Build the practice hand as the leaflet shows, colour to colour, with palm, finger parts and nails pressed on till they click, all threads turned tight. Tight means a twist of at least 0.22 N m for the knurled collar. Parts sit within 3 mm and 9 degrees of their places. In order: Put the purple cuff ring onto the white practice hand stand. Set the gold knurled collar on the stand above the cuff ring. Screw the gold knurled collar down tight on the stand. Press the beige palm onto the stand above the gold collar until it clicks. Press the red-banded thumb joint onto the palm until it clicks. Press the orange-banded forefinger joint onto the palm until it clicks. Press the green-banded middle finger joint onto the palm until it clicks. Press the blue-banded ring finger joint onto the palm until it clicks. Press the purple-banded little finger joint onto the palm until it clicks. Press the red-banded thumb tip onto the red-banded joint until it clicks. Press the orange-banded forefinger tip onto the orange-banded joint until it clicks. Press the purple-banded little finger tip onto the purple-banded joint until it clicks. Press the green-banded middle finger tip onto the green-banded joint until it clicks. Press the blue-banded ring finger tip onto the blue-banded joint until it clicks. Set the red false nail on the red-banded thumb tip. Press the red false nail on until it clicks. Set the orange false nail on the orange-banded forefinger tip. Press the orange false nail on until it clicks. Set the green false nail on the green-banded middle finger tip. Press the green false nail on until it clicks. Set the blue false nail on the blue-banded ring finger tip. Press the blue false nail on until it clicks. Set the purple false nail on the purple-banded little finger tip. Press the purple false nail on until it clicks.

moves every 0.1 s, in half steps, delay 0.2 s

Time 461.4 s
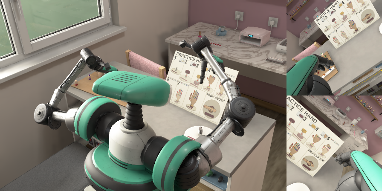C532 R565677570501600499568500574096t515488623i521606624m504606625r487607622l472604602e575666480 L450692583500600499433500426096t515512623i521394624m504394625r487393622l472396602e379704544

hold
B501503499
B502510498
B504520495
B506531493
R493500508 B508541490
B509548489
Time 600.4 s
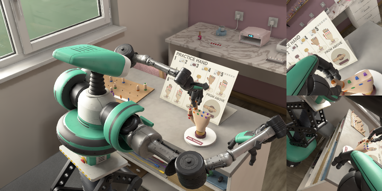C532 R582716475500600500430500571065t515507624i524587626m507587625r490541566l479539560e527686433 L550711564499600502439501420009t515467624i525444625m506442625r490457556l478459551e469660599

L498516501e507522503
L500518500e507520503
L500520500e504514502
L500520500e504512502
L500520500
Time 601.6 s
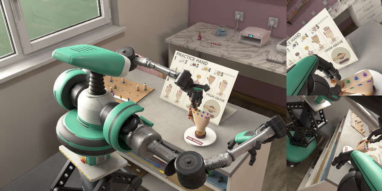C532 R582716475500600500430500571065t515507624i524587626m507587625r490541566l479539560e527686433 L550713564500600502442501418009t515467624i525444625m506442625r490457556l478459551e470664600

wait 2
Lt501489496i498506498m500506497
Lt500501500i500501500m500501500
Li500499500m500499500
Lt500501500i500498500m500498500
Lt500501500i500498500m500498500
Lt500502500i500497500m500497500
Lt500508500i500489499m500490499r500500503l500500502
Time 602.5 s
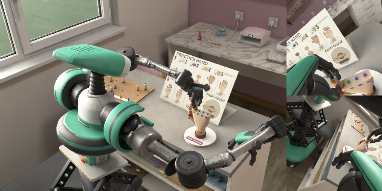C532 R582716475500600500430500571065t515507624i524587626m507587625r490541566l479539560e527686433 L550713564499600502442501418014t514469624i525441626m507440626r490457556l478459551e470664599

Lt500508500i499489499m500490499r500501504l500501503
Lt501505500i499492500m500493500r500503505l501502506
Lr500502505l500501504
L498486501r500500504l500500503
L496462505r500499503l500500502
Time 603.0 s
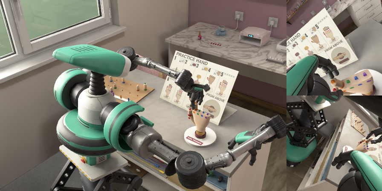C532 R582716475500600500430500571065t515507624i524587626m507587625r490541566l479539560e527686433 L550713564499600502442501418033t515477624i524429625m507429625r490460562l478460556e470664599

L486456525r500500502
L466472559500502500500r500500502
L453494588498504501500r500501501l501500501e446490583
L446508600498506501500
L446516603498506501500
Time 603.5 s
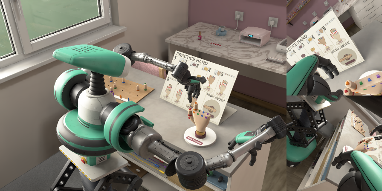C532 R582716475500600500430500571065t515507624i524587626m507587625r490541566l479539560e527686433 L545706574500600502441501419033t515477624i524429625m507429625r490459565l478460558e464661610

L445520601498506501500l500501501
L444520600498506501500e418512574
L444522600
L445522601501504502500
L446522600501506502500
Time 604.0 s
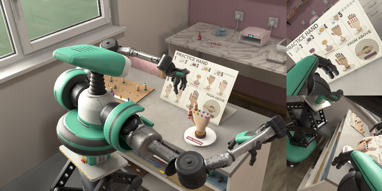C532 R582716475500600500430500571065t515507624i524587626m507587625r490541566l479539560e527687433 L531711601500600501437500422033t515477624i524429625m507429625r490460566l479461560e443664631

L445526599498506501500e410520543
L445528599498506501500
L445530599500506500500
L445534599
L448532599500504500500
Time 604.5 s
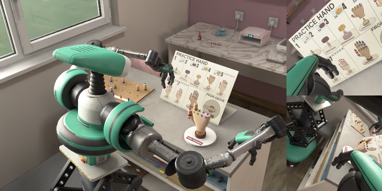C532 R582716475500600500430500571065t515507624i524587626m507587625r490541566l479539560e527686433 L518718627500600500433500426033t515477624i524429625m507429625r490460566l479461560e420671642

L448534599500506500500e424520508
L447536597500506500500
L446538596500504500500
L446538596500504500500
L446538596500506500500
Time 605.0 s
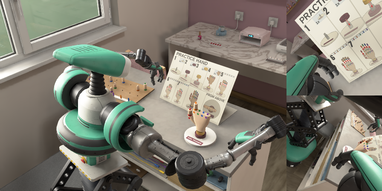C532 R582716475500600500430500571065t515507624i524587626m507587625r490541566l479539560e527686433 L505727653500600500430500429033t515477624i524429625m507429625r490460566l479461560e401678644

L447540595500506500500
L449542593500504500500
L459550576500504500500e478512496
L473562549e492510499
L488560521
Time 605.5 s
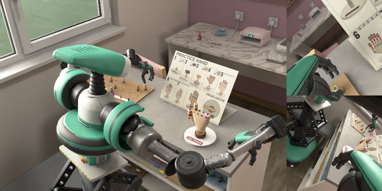C532 R582716475500600500430500571065t515507624i524587626m507587625r490541566l479539560e527686433 L493738677500600499426499432033t515477624i524429625m507429625r490460566l479461560e390683643

L495548506
L497528500
hold
hold
L502500499
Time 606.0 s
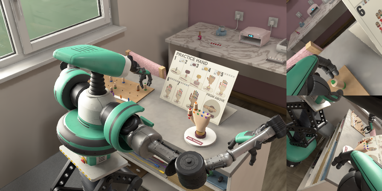C532 R582716475500600500430500571065t515507624i524587626m507587625r490541566l479539560e527686433 L491748680500600500426500433033t515477624i524429625m507429625r490460566l479461560e390685643

hold
L500500497
L501496494
L500496493
hold
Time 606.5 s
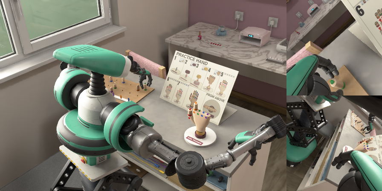C532 R582716475500600500430500571065t515507624i524587626m507587625r490541566l479539560e527686433 L491748679500600500426500433033t515477624i524429625m507429625r490460566l479461560e390685643

hold
hold
Lt500496500i500505500m500505500
hold
Lt500496500i500505500m500505500
Lt500496500i500505500m500505500
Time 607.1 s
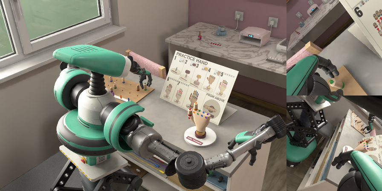C532 R582716475500600500430500571065t515507624i524587626m507587625r490541566l479539560e527686433 L491748679500600500426500432026t515474624i524433625m507433625r490460566l479461560e390685643

Li500505500m500505500
Lt500496500i500506500m500506500
Lt500496500i500506500m500506500
Li500506500m500506500
Lt499501500i499506500m500501499
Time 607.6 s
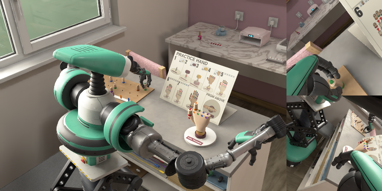C532 R582716475500600500430500571065t515507624i524587626m507587625r490541566l479539560e527686433 L491748679500600500426500433014t516469624i524441626m507440626r490460566l479461560e390685643

Lt499499500i499502500m500503499
Lt500493498i499502499m499504498l500499499
Lt501489497i499502498m499505498r500500497l501500497
Li499503498l501500497
Li499504499m500506498r500500497l501500497
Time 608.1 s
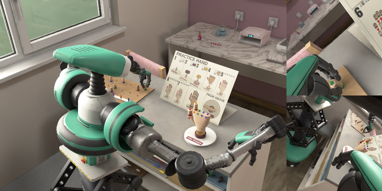C532 R582716475500600500430500571065t515507624i524587626m507587625r490541566l479539560e527686433 L491748679500600500426500433011t515469624i524444626m506442626r490460565l479461558e390685643

L500490500r500500497l501500497
L500478500r500500497
L506460491i499505498r500500497l500500498
L514448475
L528442453
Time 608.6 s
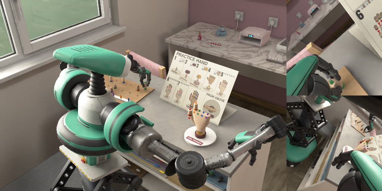C532 R582716475500600500430500571065t515507624i524587626m507587625r490541566l479539560e527686433 L492744678500600500426500433011t516469624i523444626m506442626r490460560l479461554e390684643

L542448428500502500500t500491498m500505498r500499498l500499499
L550450412e531478505
L554454407500504500500t500490497l500499499e541474505
L555452406t500488497m500506497r499499499l500499499
L553454405t500487496i499505498m499507497l500499499
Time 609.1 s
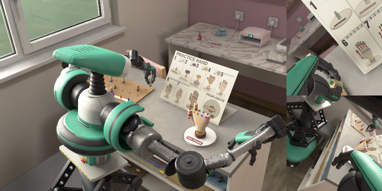C532 R582716475500600500430500571065t515507624i524587626m507587625r490541566l479539560e527686433 L501731660501600500425501434011t516469624i523444625m506442626r491460558l479460553e396679643

L553454405498502501500r500499499l500499499
L554456407i499506498r500499499e565472498
L554456404500504500500t500488497m500507497e573466492
L554458404e575470488
L554460404r500499499e579470483
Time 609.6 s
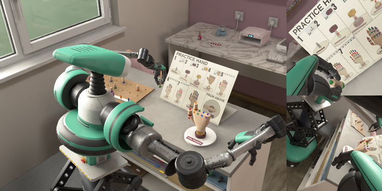C532 R582716475500600500430500571065t515507624i524587626m507587625r490541566l479539560e527686433 L515719635500600500424500435010t515468624i524444625m506442626r490458556l478458551e412673643

L554460404499502498500e580470477
L554464404500504500500e581472472
L554464404e580472464
L555464401499502498500t499491498i499504499m500505498e580470457
L555468401499502498500m500506498
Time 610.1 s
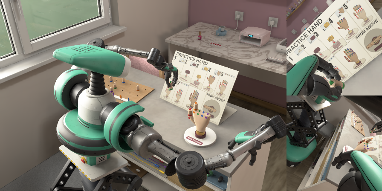C532 R582716475500600500430500571065t515507624i524587626m507587625r490541566l479539560e527686433 L528709609500600500422500437010t515468624i524444625m506442626r490457556l478458551e433665636

L555468401500504500500t500489497m500506497
L555472401500504500500t500490497m500506497
L555472401t500491497
L555472401500502497500e570478423
L555474401e564480417
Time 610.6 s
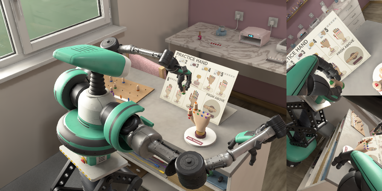C532 R582716475500600500430500571065t515507624i524587626m507587625r490541566l479539560e527686433 L542702583499600500421499439011t515469624i524444626m507442626r490457556l478458551e453660621

L555474401500504497500e560486412
L545496416t500489497e548498426
L531530443t501488497
L515554472t501487497i499505498m499507497
L506554491t501489497
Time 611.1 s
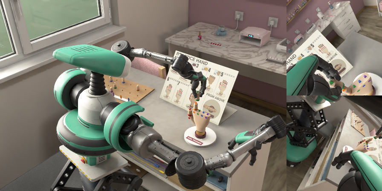C532 R582716475500600500430500571065t515507624i524587626m507587625r490541566l479539560e527686433 L553701561499600500420500441011t515469624i524444626m507442626r490457556l478458551e467658602

L500536500t500491498i499504499m499506498
L498516501
hold
hold
hold
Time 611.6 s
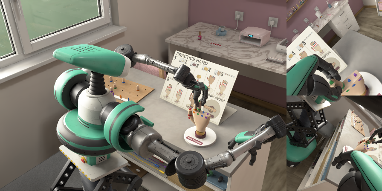C532 R582716475500600500430500571065t515507624i524587626m507587625r490541566l479539560e527686433 L554709559500600500420500441011t515469625i524444626m506442626r490457556l478458551e468662602

hold
hold
L501498502
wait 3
L499500498501506502500t500486496i499506498m500507497r500500501
L499500498501512502500t501483495i499507497m500509496
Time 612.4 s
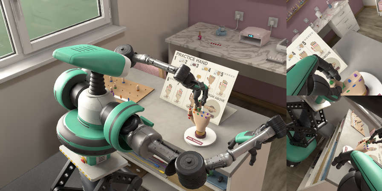C532 R582716475500600500430500571065t515507624i524587626m507587625r490541566l479539560e527686433 L554709560500600500420500441011t515469625i524444626m506442626r490457556l478458551e468662602

L500500500501514502500i499508497r500499500
L501500502500510500500t501482494m500510495
L500502500500506500500i498508497
L499506498
L500506500
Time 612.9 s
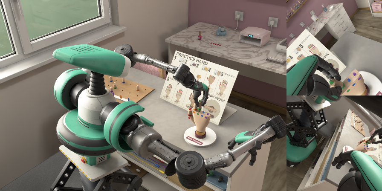C532 R582716475500600500430500571065t515507624i524587626m507587625r490541566l479539560e527686433 L554709560499600500415500448009t515468625i524445626m506442626r490457556l478458551e468663604

L500506500
L500508500
L498508501
Lt501481494m499511495
Lt502479493i498510497m499512495
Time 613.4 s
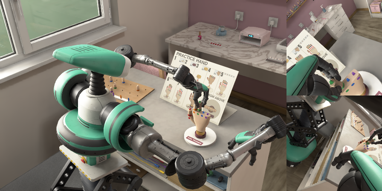C532 R582716475500600500430500571065t515507624i524587626m507587625r490541566l479539560e527686433 L555710560500600500414500448009t515468624i524445626m507442626r490457556l478458551e468663604

Lt502477492i497511496m499513494
Lt502476491m499514494
L500504500
L499508498
L499512498
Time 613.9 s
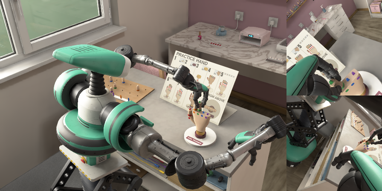C532 R582716475500600500430500571065t515507624i524587626m507587625r490541566l479539560e527686433 L554711560500600500414500448009t515467624i524445626m506442626r490457556l478458551e468663604

L500514500
L498518501
L498518501
L500520500
L500522500
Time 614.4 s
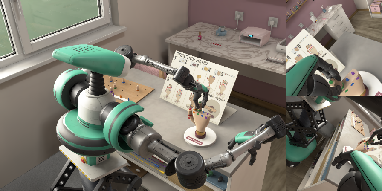C532 R582716475500600500430500571065t515507624i524587626m507587625r490541566l479539560e527686433 L554711560500600501415500448008t515467624i524445626m505442626r490457556l478458551e468664604

L500518500
L498518501
hold
L498512501
L498506501
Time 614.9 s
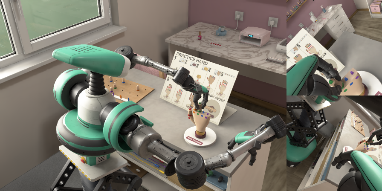C532 R582716475500600500430500571065t515507624i524587626m507587625r490541566l479539560e527686433 L555712559500600501414501448008t515467624i524445626m505442626r490457556l478458551e468665604

L500502500i497512495
L498500501
L498498501
hold
hold
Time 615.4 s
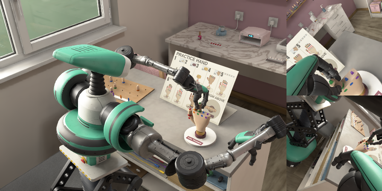C532 R582716475500600500430500571065t515507624i524587626m507587625r490541566l479539560e527686433 L555712559499600501414500448008t515467624i523445626m505442626r490457556l478458551e468664604

Lt501488497i499506498m500507497
Lt501500500i500501500m500501500
Lt500501500i500499500m500499500
Lt500501500i499499500m500498500
Lt500501499i499498499m500498499
Lt500502499i499498499m500497499
Lt499508500i500489499m500491499r500502503l500501501
Lt499510500i500484499m500490499r500501503l501502505
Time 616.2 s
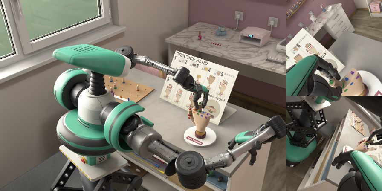C532 R582716475500600500430500571065t515507624i524587626m507587625r490541566l479539560e527686433 L554712559499600501414500448015t516470624i523441626m505439626r490457556l478458551e468664604

Lt500506501i500489500m501493500r500502506l500501504
Lt500501500i500497500r500501504l500501502
Ll500500502
Lr500500502
L498488501i501501500e498488497
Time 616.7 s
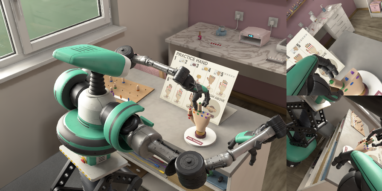C532 R582716475500600500430500571065t515507624i524587626m507587625r490541566l479539560e527686433 L554712560499600500415500448033t515477624i523429625m506429626r490459562l478460556e468664604

L497464502r500500502l500500502
L484454522500498500500r500500502
L461466552
L444486580500496500500r500501501l501500501
L435500594e432498583
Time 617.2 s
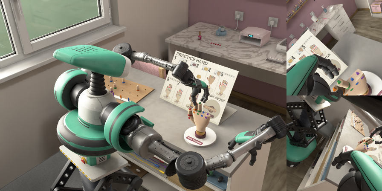C532 R582716475500600500430500571065t515507624i524587626m507587625r490541566l479539560e527687433 L551705564499600501415500448033t515477624i524430625m506429626r490459565l478460558e464661608

L433510595498496501500e425502581
L432512593e421504574
L433512592500496503500
L432512593500496503500
L432512593500496503500
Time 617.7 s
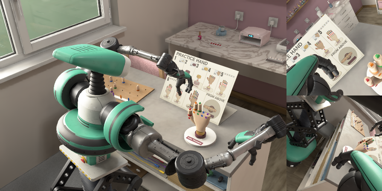C532 R582716475500600500430500571065t515507624i524587626m507587625r490541566l479539560e527686433 L535706589500600501417501445033t515477624i524430625m506429626r490460566l479460559e445662629

L433512595
L433514595500496500500e408516537
L433514592500496500500
L432514591500496503500
L433516592
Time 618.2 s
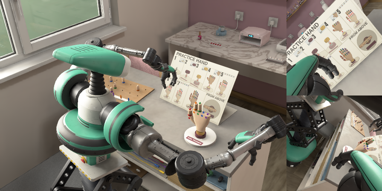C532 R582716475500600500430500571065t515507624i524587626m507587625r490541566l479539560e527686433 L518710614500600500419501442033t515477624i524430625m506429626r490460566l479460559e421667641

L433520592500496500500
L433522592500496500500e409522504
L433522592
L435522591501496502500
L435526591
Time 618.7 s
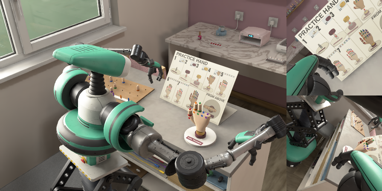C532 R582716475500600500430500571065t515507624i524587626m507587625r490541566l479539560e527686433 L501715638500600500420500440033t515477624i524430625m506429626r490460566l479460559e397674643

L435526591500496500500
L433528592500496500500
L435528591500496500500
L434530590
L434530590500496500500
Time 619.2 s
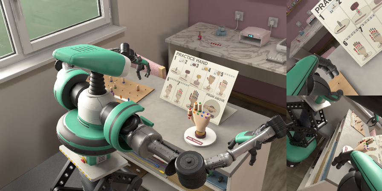C532 R582716475500600500430500571065t515507624i524587626m507587625r490541566l479539560e527686433 L485722662500600500422500437033t515477624i524430625m506429626r490460566l479460559e380681640

L434532590
L435532591501496502500
L435532591501496502500
L435530588
L435532588502496499500
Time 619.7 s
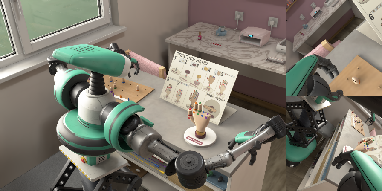C532 R582716475500600500430500571065t515507624i524587626m507587625r490541566l479539560e527686433 L469730686499600500424499435033t515477624i524430625m506429626r490460566l479460559e372684636

L435534588502496499500
L447544573
L467556543501498502500
L486560518e506500505
L496548505
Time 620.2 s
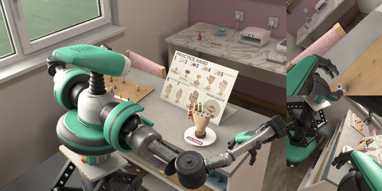C532 R582716475500600500430500571065t515507624i524587626m507587625r490541566l479539560e527686433 L456741706500600499425500433033t515477624i524430625m506429626r490460566l479460559e372686636

L500526500
hold
hold
hold
hold
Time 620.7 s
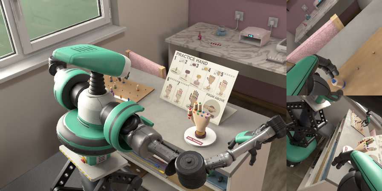C532 R582716475500600500430500571065t515507624i524587626m507587625r490541566l479539560e527686433 L455748706499600500426500433033t515477624i524430625m506429626r490460566l479460559e373686636

hold
L502500499
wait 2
L500498500
hold
Lt500497500i500502500m500504499
L502500499t500495500i500504500m500506499
L503500498i500504500
Lt500496500i500505500m500505500
Lt500496500i500505500m500504500
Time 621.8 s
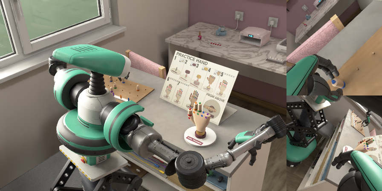C532 R582716475500600500430500571065t515507624i524587626m507587625r490541566l479539560e527686433 L456748706500600500426500433024t515473624i524433625m506435625r490460566l479460559e373686636

L499498498t500496500i500505500m500504500
Lt500496500i500505500m500504500
Lt500496500i500505500m500504500
Lt500501500i500505500m500499500
Lm500499500
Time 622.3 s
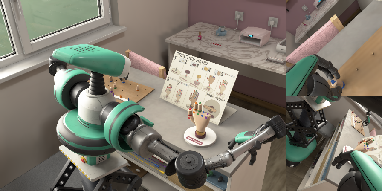C532 R582716475500600500430500571065t515507624i524587626m507587625r490541566l479539560e527686433 L456748706500600500426500433013t515468625i524441625m506440625r490460566l479460559e373686636

Lt500494498i499501499m500502499
Lt501488497i499502498m500505498r500500498l500500498
L500500500t501492498i499501499m500503499r500500497
Li499503499m500503499l500500497
L500498500t500493498i499504499m500504499r500500497
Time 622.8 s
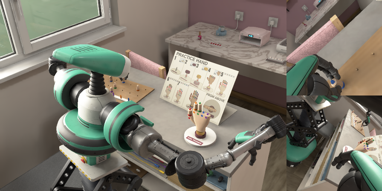C532 R582716475500600500430500571065t515507624i524587626m507587625r490541566l479539560e527686433 L456748706499600500426500433012t515467624i524441625m507440625r491460564l479460557e373686636

L500486500r500500497l500499498
L503470498t500492498m499505498r500500497l501499498
L511456485r500500497l501499498
L524448468t501492498l500499498
L542450442i499504499r499499498l500500498
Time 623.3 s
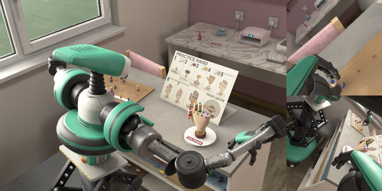C532 R582716475500600500430500571065t515507624i524587626m507587625r490541566l479539560e527686433 L456742705499600500426500433011t515467624i524442625m506440625r491460560l479459554e372685636

L557456422499502498500t501490497i499505498m500505498l500500498
L565460412t501489497m500506498r500499498l500499498
L566460410499502498500r500499499
L566460410500502500500
L565462412500504500500t500489497r500498499
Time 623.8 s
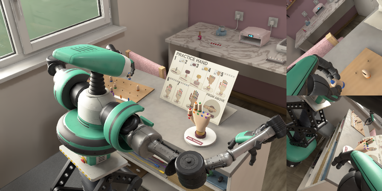C532 R582716475500600500430500571065t515507624i524587626m507587625r490541566l479539560e527686433 L470731685500600500425500434011t515467624i524442625m506441625r490459557l478458551e372684636

L565462412e532482517
L565462412
L565460412
L565464409497502500500
L565464409
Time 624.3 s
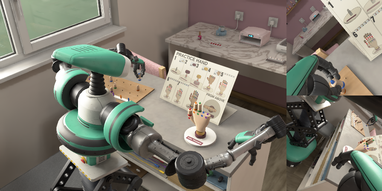C532 R582716475500600500430500571065t515507624i524587626m507587625r490541566l479539560e527686433 L486721662500600501424500435011t515467624i524442625m506441625r490457556l478458551e381680640

L566464410500504500500e568472515
L566466410e573466512
L565468409e579466507
L565470409499502498500e583470502
L565470409e588470496
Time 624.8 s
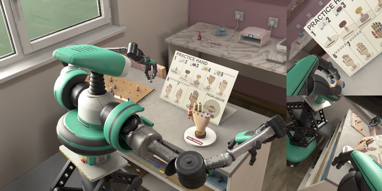C532 R582716475500600500430500571065t515507624i524587626m507587625r490541566l479539560e527686433 L502713638500600501423500436011t515467624i524442625m506441625r490457556l478458551e399673643

L565472409500502500500e593470489
L567474408500502500500e594472484
L567476408e593468475
L567476408499502498500
L565478409500504500500
